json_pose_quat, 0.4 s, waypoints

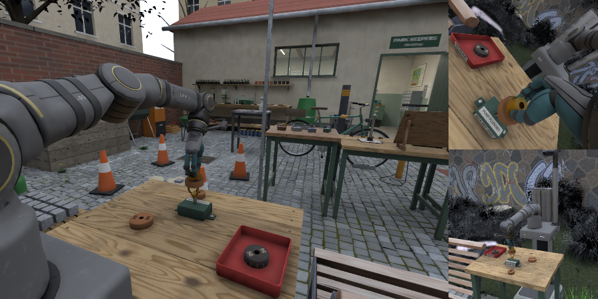R 522 4 140, 1 0 -100, -99 -15 -1, 23, tips 14 21 104, 19 55 105, 4 56 105. Base. Camera 0 -298 361, 90 36 -25, 38 -92 2
{"arm": {"position": [0.522, 0.004, 0.140], "rotation": [0.004, -0.760, 0.650, -0.006], "gripper": 0.023, "thumb": [0.014, 0.021, 0.104], "index": [0.019, 0.055, 0.105], "middle": [0.004, 0.056, 0.105]}, "base": [0.000, 0.000, 0.000]}

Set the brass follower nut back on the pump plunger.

{"arm": {"position": [0.521, 0.005, 0.139], "rotation": [0.003, -0.859, 0.511, 0.003], "gripper": 0.028, "thumb": [0.014, 0.018, 0.104], "index": [0.019, 0.058, 0.105], "middle": [0.004, 0.058, 0.105]}}
